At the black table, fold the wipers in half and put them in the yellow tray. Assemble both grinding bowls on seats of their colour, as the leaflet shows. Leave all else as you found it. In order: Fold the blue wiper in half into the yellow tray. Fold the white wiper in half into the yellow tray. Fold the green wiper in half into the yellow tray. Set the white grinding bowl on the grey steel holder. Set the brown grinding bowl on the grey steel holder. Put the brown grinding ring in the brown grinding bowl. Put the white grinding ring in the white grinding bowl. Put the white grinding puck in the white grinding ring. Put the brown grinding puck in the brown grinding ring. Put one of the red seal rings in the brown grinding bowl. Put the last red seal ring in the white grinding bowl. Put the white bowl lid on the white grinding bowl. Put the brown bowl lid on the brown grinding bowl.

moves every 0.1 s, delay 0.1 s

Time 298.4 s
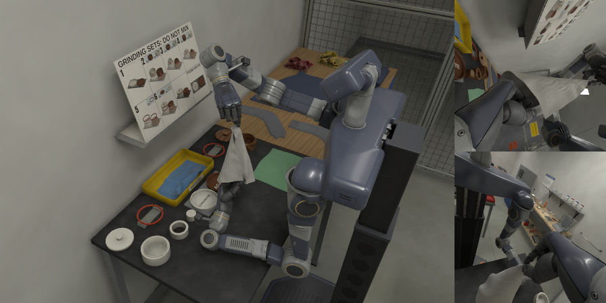C539 R509679505519596482526478406000t515531624i518546624m507544567r490542560l479541554e543682564 L513735498572435524532500405000t514460625i516447626m506456564r490459557l479460552e559768437

Lr500498499l500499499
hold
hold
hold
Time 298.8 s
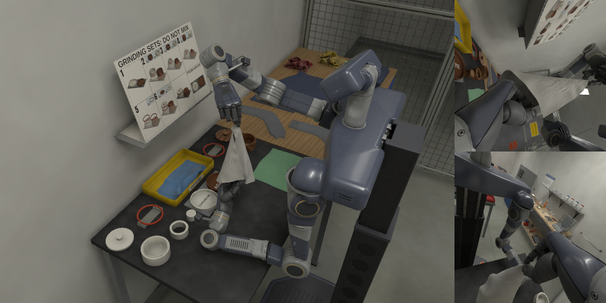C539 R509679505519596482526478406000t515531624i518546624m507544567r490542560l479541554e543682564 L513735498572435524532500405000t514460625i516447626m506455563r490457556l478458551e559768437

R502500500500503500500 L500499498500499501500
R502502501500505500500 L498498495499499503500
R503503502500507500500 L497498493498499505500
R503504503500510500500e509507516 L496497492498498506500
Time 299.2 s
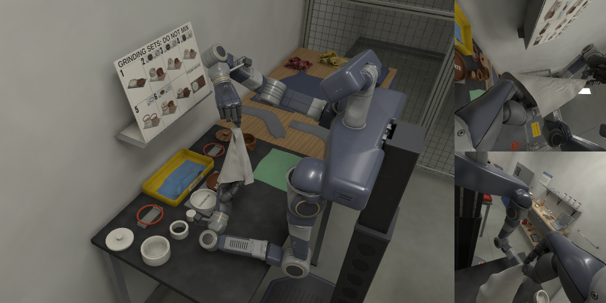C539 R509679505519596482521478405000t515531624i518546624m507544567r490542560l479541554e543683565 L512735497574438525533500405000t514460625i516447626m506455563r490457556l478458551e559769437

R503505503500511500500e511507518 L495496491498497506500
R504505503500512500500e511507518 L495496491497497507500
R504505503500512500500 L495496491497497507500
R504505504499512500500 L495496491497497507500
